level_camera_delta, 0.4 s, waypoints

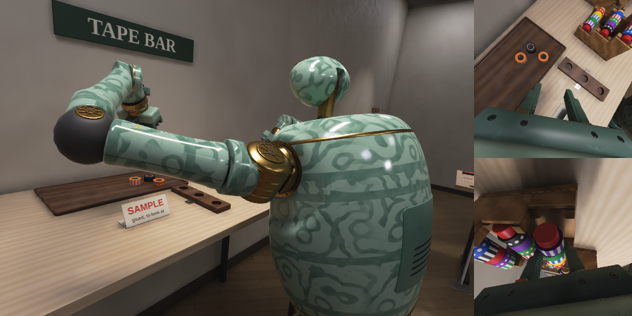R 132 255 1199, -57 77 -28, 74 34 -58, 40. L -259 154 776, 13 87 48, 96 1 -27, 46. Base. Camera 345, 2 22 97, 100 -8 0

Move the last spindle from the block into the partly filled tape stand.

R504514504499500500492 L500500500 B500500500
